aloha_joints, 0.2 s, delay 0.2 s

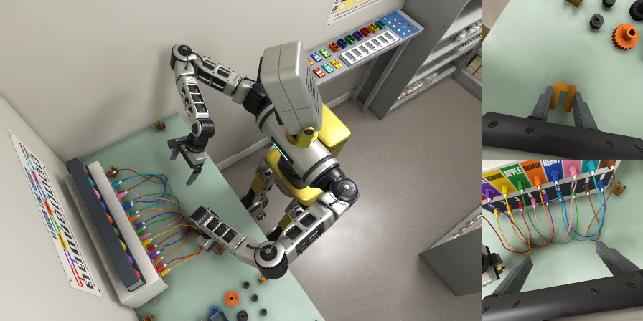R joints 116 58 -108 138 -108 77 -98, 396 -191 222, 50 0 -87, 0 -100 0, 110. L joints 89 11 -114 86 -88 88 3, 408 85 43, -11 36 -93, 95 30 0, 34. Torso joints 461. Base. Camera 561 346 1277, -31 -37 -88, -83 56 5
[1.554, 0.189, -1.983, 1.506, -1.544, 1.543, 0.051, 0.31, 2.022, 1.014, -1.888, 2.409, -1.883, 1.350, -1.707, 1.00, 0.461, 0.000, 0.000, 0.000]

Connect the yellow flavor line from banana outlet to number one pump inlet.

[1.562, 0.392, -1.916, 1.755, -1.636, 1.326, 0.077, 0.00, 2.022, 1.014, -1.888, 2.409, -1.883, 1.351, -1.706, 1.00, 0.461, 0.000, 0.000, 0.000]
